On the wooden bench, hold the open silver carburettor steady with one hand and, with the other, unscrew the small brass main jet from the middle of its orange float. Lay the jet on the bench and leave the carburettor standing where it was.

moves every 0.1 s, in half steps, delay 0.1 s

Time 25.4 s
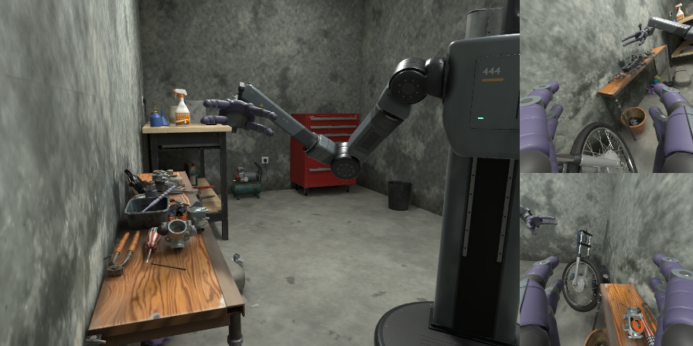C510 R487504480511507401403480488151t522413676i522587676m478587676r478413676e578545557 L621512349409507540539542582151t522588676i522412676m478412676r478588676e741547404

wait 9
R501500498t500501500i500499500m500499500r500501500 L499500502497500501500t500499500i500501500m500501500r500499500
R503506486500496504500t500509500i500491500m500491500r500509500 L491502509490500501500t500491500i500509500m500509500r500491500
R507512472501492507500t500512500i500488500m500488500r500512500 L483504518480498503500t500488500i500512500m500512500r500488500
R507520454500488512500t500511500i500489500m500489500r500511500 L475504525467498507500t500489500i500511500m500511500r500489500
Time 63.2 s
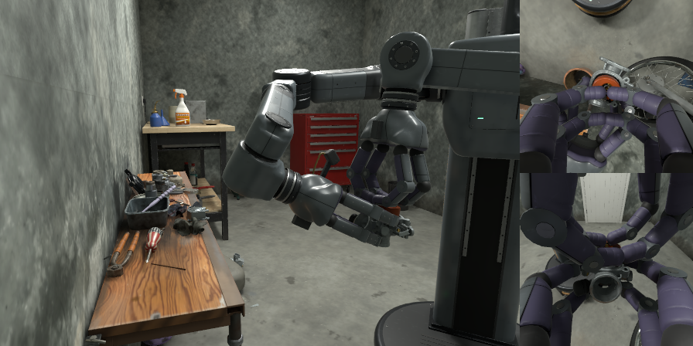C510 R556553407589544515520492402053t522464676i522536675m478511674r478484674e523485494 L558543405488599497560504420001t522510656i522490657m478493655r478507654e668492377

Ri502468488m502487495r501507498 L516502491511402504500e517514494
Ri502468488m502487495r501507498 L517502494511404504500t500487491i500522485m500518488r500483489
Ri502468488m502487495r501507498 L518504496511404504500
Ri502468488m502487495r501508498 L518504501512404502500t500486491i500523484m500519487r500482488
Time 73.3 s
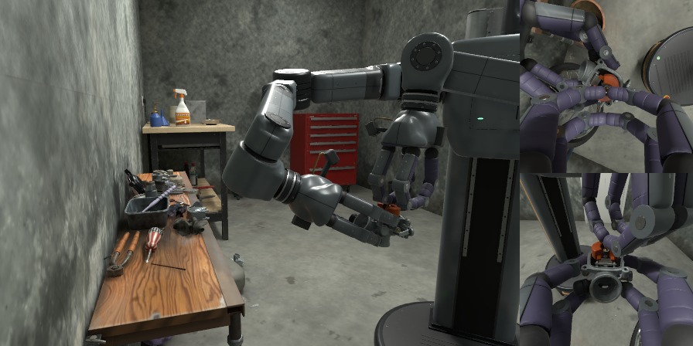C510 R556553407589544515520492402053t522464676i522536675m478511674r478483674e523485494 L566544405488599497569510572001t522509656i522489656m478493654r478507654e675504377

Ri504468489m504487495r502508498 L507504516511404504500
Ri504468488m504487495r502508498 L506502517511404501500
Ri504468489m504487495r502508498 L504502518511404501500
Ri504468488m504487495r502507498 L497502519512402502500
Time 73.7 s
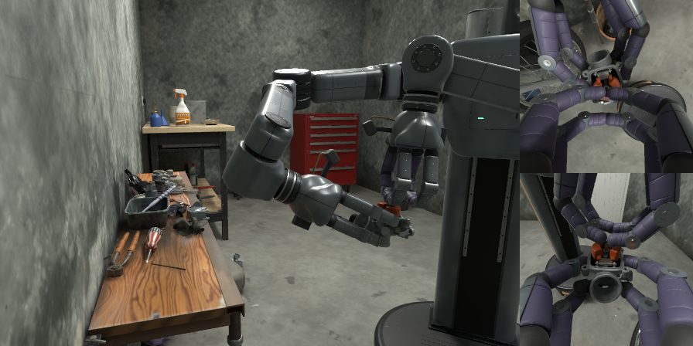C510 R556553407589544515520492402053t522464675i522536675m478511674r478484674e523485494 L567544409488599497493503600001t521509656i522489656m478493654r478507654e674512380

Ri504468488m504487495r502507498 L495502518512400502500e485528524
Ri504468489m504487495r502507498 L494500515510414503500e487522520
Ri504468488m504487495r502507498 L494500511506434501500t501487491i500520486m500517489r500484490e488518518
Ri504468488m504487495r502507498 L496500507504460500500t500494497i500510495m500508496r500492496
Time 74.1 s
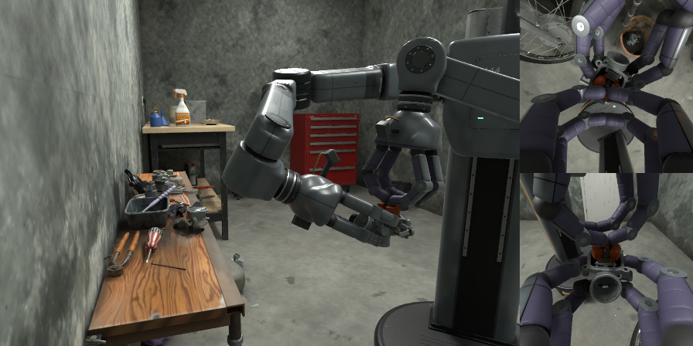C510 R556553407589544515520492402053t522464675i522536675m478511674r478484674e523485494 L566544412488599497438495579001t521509656i522489656m478493654r478507654e672517384

Ri504468488m504487494r502507497 Lt500501500i500500501m500501500r500499500
Ri504468488m504487494r502507497 L500502500500498500500t500502500i500498500m500499500r500501500
Ri504468488m504487495r502507498 Lt500504500i500497500m500497500r500503500
Ri504468488m504487495r502508498 Lt500505500i500495500m500496499r500503499
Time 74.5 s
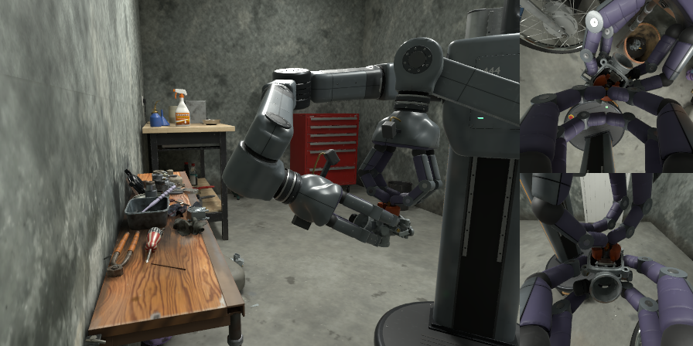C510 R556553407589544515520492402053t522464675i522536675m478511674r478483673e523485494 L566544412488599496429494570002t522511656i522489657m478492655r478508655e670518386

Ri504468488m504487495r502508498 Lt500505500m500494500r500505500
Ri504468488m504487495r502508498 Lt500503500r500505501
Ri504468488m504487495r502508498 Lt500501500i500499499m500496501
Ri504468488m504487495r502508498 Lr500503501
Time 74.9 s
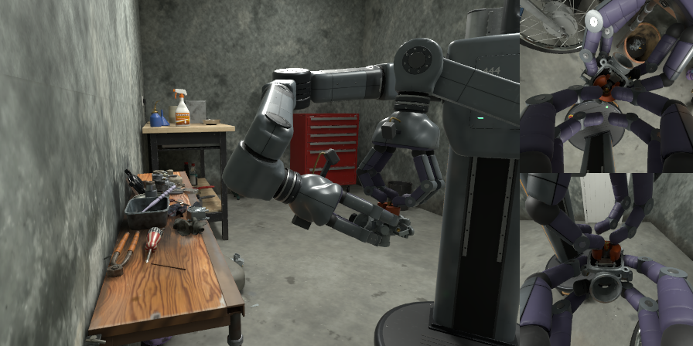C510 R556553407589544515520492402053t522464675i522536675m478511674r478484674e523485494 L566544412488599496429494571012t522516656i522485656m478486655r478514655e670518386

Ri504468488m504487495r502507498
Ri504468488m504487495r502507498
Ri504468489m504487495r502507498
Ri504468489m504487495r502507498
Ri504468488m504487495r502507498
Ri504468488m504487495r502507498
Ri504468488m504487495r502507498 L503498499498520499500
Ri504468488m504487494r502507497 L506498494496546500500
Ri504468488m504487494r502507497 L509498489492570498500
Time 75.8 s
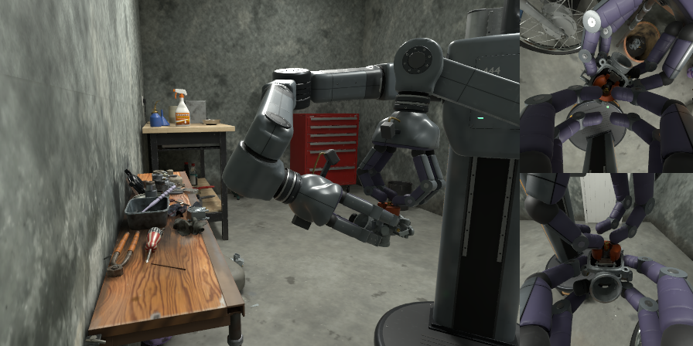C510 R556553407589544515520492402053t522464675i522536675m478511674r478484674e523485494 L566544412488599497438495578012t522516656i522485656m478485655r478515655e671517384

Ri504468488m504487495r502507498 L509496484489588496500
Ri504468488m504487495r502508498 L505496482488598498500e514464474
Ri504468488m504487495r502508498 L501498482489598499500e514464475
Ri504468488m504487495r502508498 L499498481490596497500e508468482
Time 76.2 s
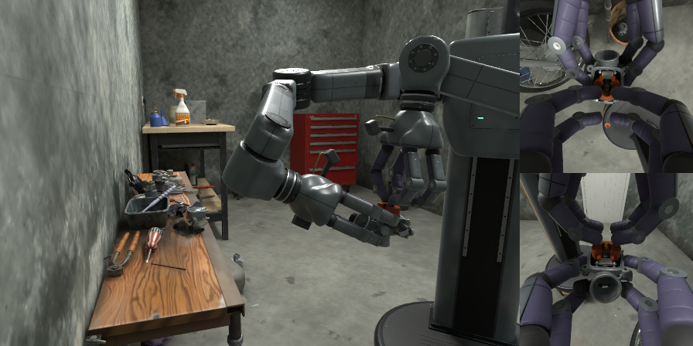C510 R556553407589544515520492402053t523464675i522536675m478511674r478483673e523485494 L567544409488599496492503600012t522516656i522485656m478485655r478515655e674512380

Ri504468488m504487495r502508498 L495498484489596496500e503470486
Ri504468488m504487495r502508498 L493498484489596496500e501472489
Ri504468488m504487495r502507498 L489496487489596496500e498470492
Ri504468489m504487495r502507498 L488496489490596497500e495468493
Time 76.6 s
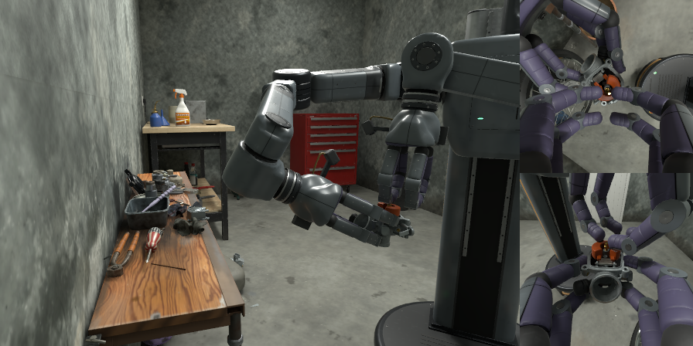C510 R556553407589544515520492402053t522464675i522536675m478511674r478484674e523485494 L566544405488599496561510578012t522516656i522485656m478485655r478515655e675505377

Ri504468489m504487495r502507498 L486496492489596499500
Ri504468488m504487495r502507498 L485498494488596498500
Ri504468488m504487495r502507498 L482498499489596496500
Ri504468488m504487495r502507498 L483496502489594496500
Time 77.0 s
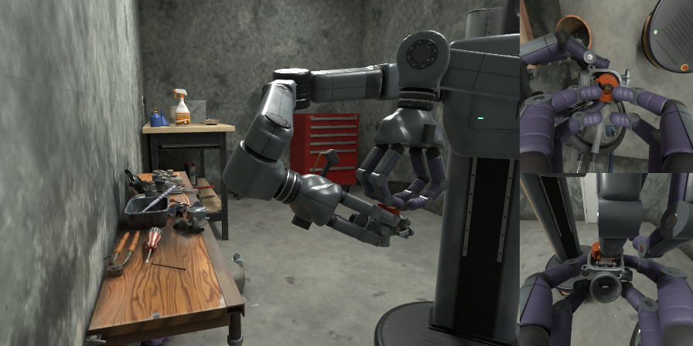C510 R556553407589544515520492402053t523464675i522536675m478511674r478484674e523485494 L562543403488599497599512506012t522516656i522485656m478485655r478515655e672497376

Ri504468489m504487495r502508498 L484496505489596499500
Ri504468489m504487495r502508498 L484498507489596499500
Ri504468488m504487494r502507497 L487498511488598498500e487474502
Ri504468488m504487494r502507497 L488498514488600498500
